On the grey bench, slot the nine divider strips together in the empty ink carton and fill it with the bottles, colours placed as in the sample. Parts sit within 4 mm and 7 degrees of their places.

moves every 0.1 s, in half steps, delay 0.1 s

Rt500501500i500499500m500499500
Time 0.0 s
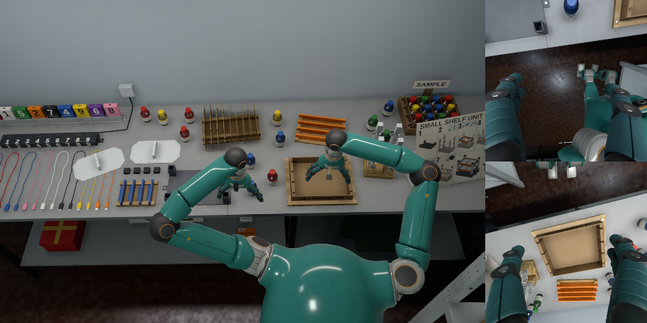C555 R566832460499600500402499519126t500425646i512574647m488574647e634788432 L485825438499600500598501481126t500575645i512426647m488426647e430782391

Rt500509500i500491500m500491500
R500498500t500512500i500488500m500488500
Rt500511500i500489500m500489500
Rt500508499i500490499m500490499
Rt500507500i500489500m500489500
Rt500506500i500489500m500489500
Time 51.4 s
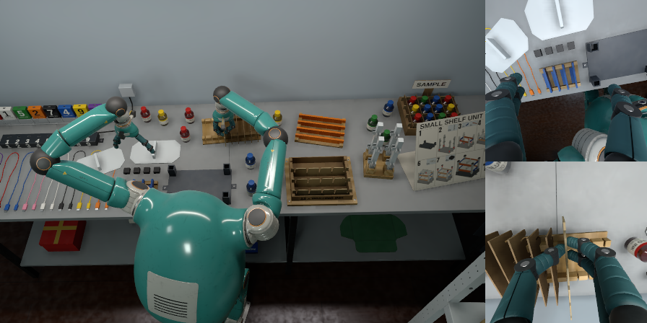C555 R465862546494600500400494493000t500492645i512507647m488507646e519810491 L382825497499600500596501473126t500575645i512426647m488426647e323782454

R520408491500512500500
R532414483500524498500
R539426477500530498500
R545436477500534500500e539460475
R549446475500536500500
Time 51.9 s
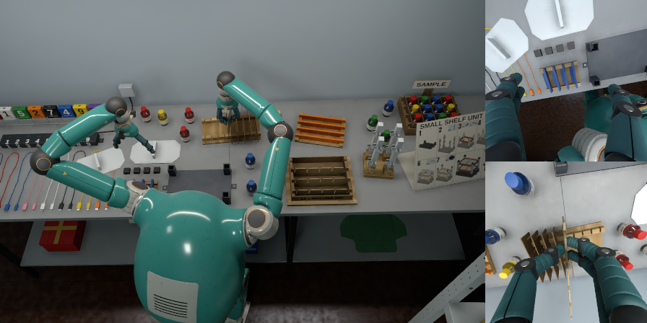C555 R473839542495600502401494512000t500492645i512507647m488507646e523799487 L382825497499600500596501473126t500575645i512426647m488426647e323782454

R551452473500536498500
R553460471500534498500
R555464471500534500500
R555472471500536500500
R557480469500536500500e547484465
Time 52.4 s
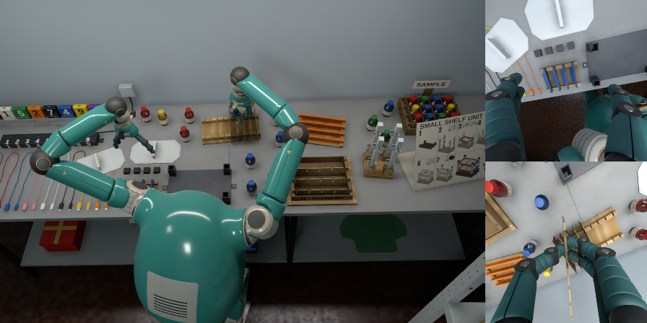C555 R488827534496600504411494544000t500492645i512507647m488507646e536791479 L382825497499600500596501473126t500575645i512426647m488426647e323782454

R557488469500536500500e547486463
R559494470500536498500
R557502469500534498500
R557508469500534500500
R557514469500536500500
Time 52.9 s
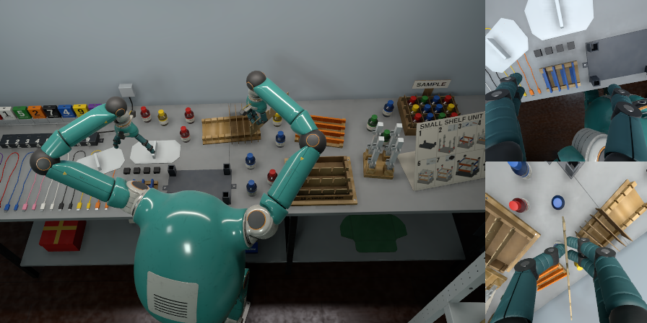C555 R504825526498600506431494572000t500492645i512507647m488507646e549789469 L382825497499600500596501473126t500575645i512426647m488426647e323782454

R557520471500536500500
R555526471500534498500e541506457
R555528471500534498500e539508457
R555532471500536500500e537512459
R555536471500536500500e537514455
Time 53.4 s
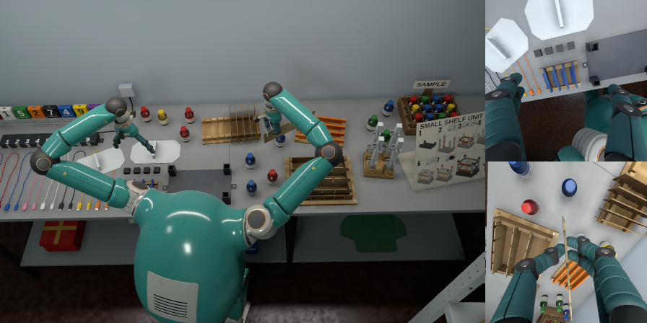C555 R520832518501600507459494591000t500492645i512507647m488507646e562791457 L382825497499600500596501473126t500575645i512426647m488426647e323782454

R555542471500534500500e535516455
R553548471500534498500
R545556475502534498500
R535560481502530500500
R522550489500522500500
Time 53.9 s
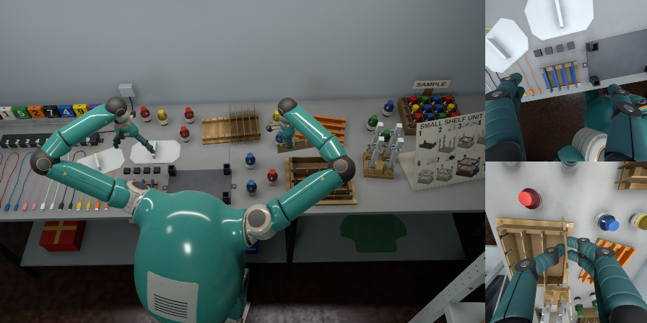C555 R533845510503600507491493599000t500492645i512507647m488507646e571796446 L382825497499600500596501473126t500575645i512426647m488426647e323782454

R510534496500516500500
R502518500
hold
hold
hold
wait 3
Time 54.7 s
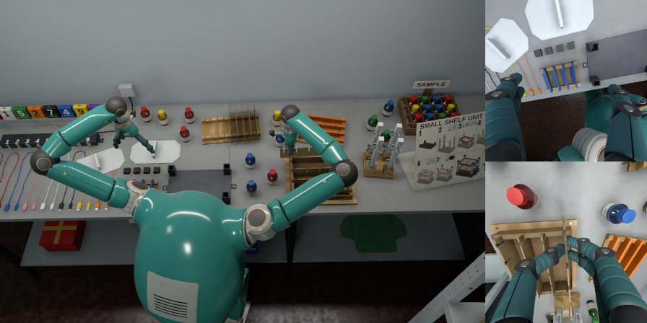C555 R536852509504600507501493600000t500492645i512507647m488507646e573799443 L382825497499600500596501473126t500575645i512426647m488426647e323782454

R500482500
R500466500
R498466500
R498478500
R500504500
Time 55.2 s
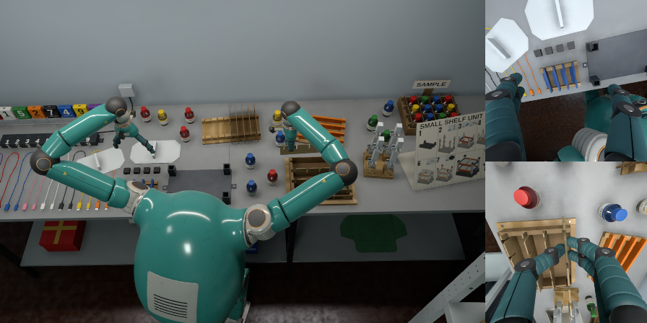C555 R535846509504600507501493600000t500492645i512507647m488507646e573798443 L382825497499600500596501473126t500575645i512426647m488426647e323782454

R500526500
R500532500e502502498
R500526500
R500514500
hold
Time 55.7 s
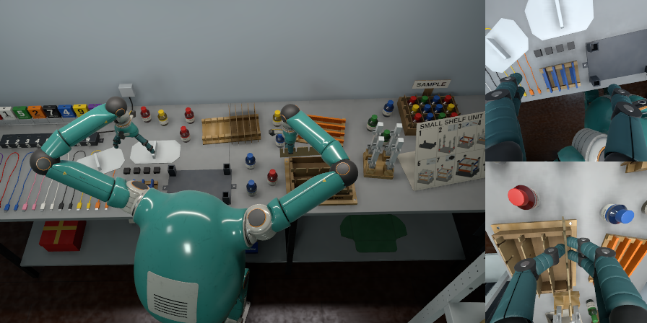C555 R535852509504600507501493600000t500492645i512507647m488507646e573798443 L382825497499600500596501473126t500575645i512426647m488426647e323782454

hold
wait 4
R516502500
R530502499500502500500
R538502499
R538504499502502500500
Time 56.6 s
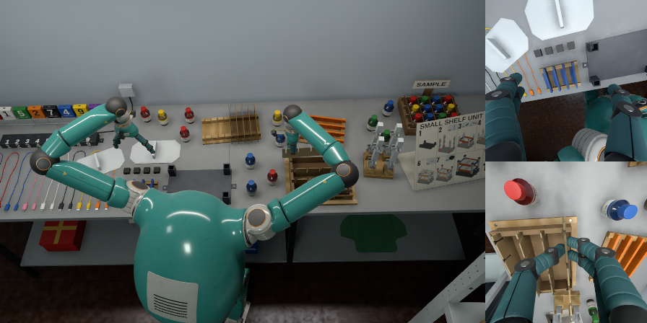C555 R539852509504600507501493600000t500492645i512507647m488507646e574799441 L382825497499600500596501473126t500575645i512426647m488426647e323782454

R534510499
R530518501500502500500
R518526500
R506528500
R500522500
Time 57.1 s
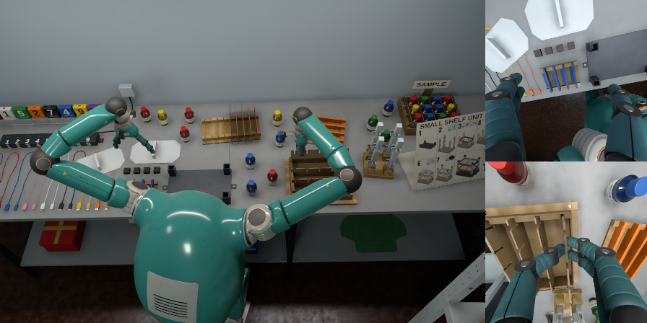C555 R547856509504600507503493600000t500492645i512507647m488507646e576801438 L382825497499600500596501473126t500575645i512426647m488426647e323782454

R498518500
R496512500
R494506500
R494508500
R498512500500500502500
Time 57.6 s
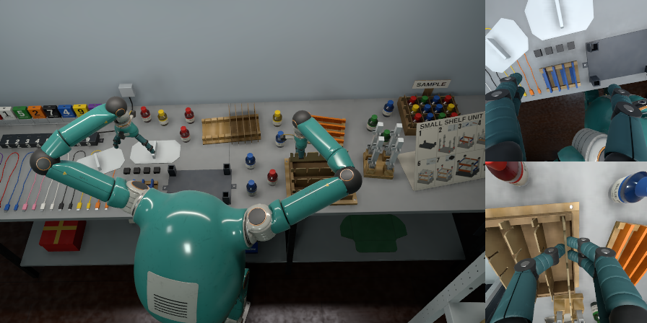C555 R546860509504600507503493600000t500492645i512507647m488507646e576803438 L382825497499600500596501473126t500575645i512426647m488426647e323782454

R502518500500500504500i500490495m500492497
R504520500500500506500
R504514500
hold
hold
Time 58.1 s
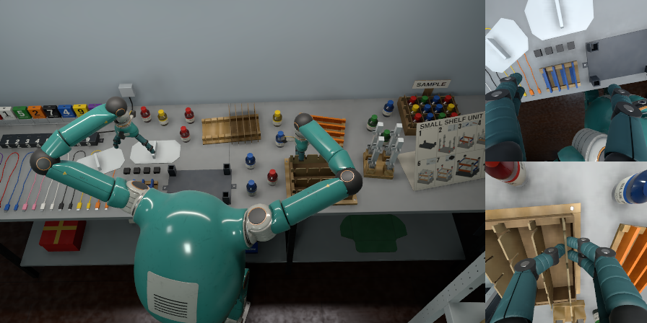C555 R547864510501600507503493600000t500492645i512507646m488507646e577804438 L382825497499600500596501473126t500575645i512426647m488426647e323782454

hold
hold
R500510500
R500518500500500502500
R500522500
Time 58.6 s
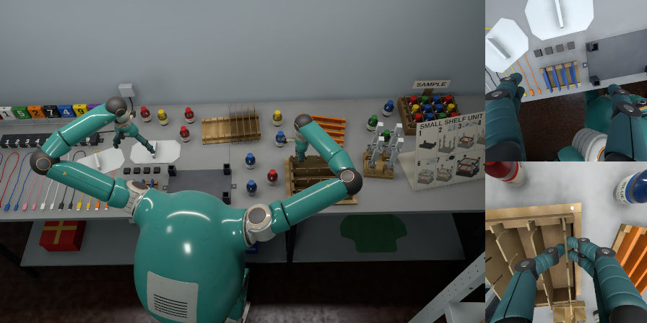C555 R547866509501600507503493600000t500492645i512507646m488507646e577804438 L382825497499600500596501473126t500575645i512426647m488426647e323782454

R500520500
R500518500
R500512500
R500506500
hold
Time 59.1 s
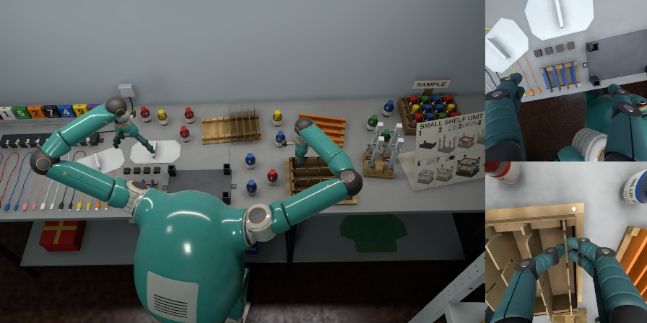C555 R547870510500600507503493600000t500492645i512507646m488507646e577806438 L382825497499600500596501473126t500575645i512426647m488426647e323782454

hold
Rt500506497i500495498m500496498
Rt500499500i500499500m500499500
Rt500498500i500501500m500502500
Rt500497500i500503500m500503500
Ri500503500m500503500
Rt500498500i500503500
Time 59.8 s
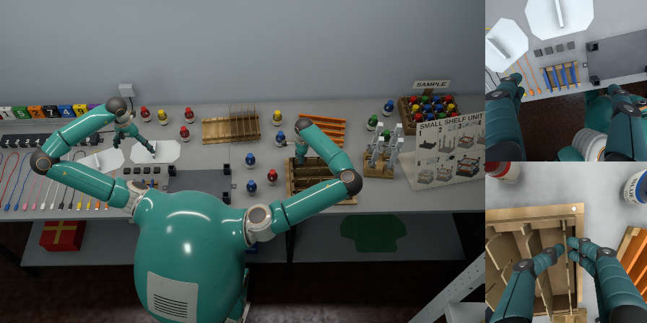C555 R547870509500600507503493600003t500489645i512509647m488509646e577806438 L382825497499600500596501473126t500575645i512426647m488426647e323782454

Ri500503500
R500500500m500501500
R500488500t500499500m500501500
R498468502e496482498
R486452510502492500500m500501500
R469446519500480500500
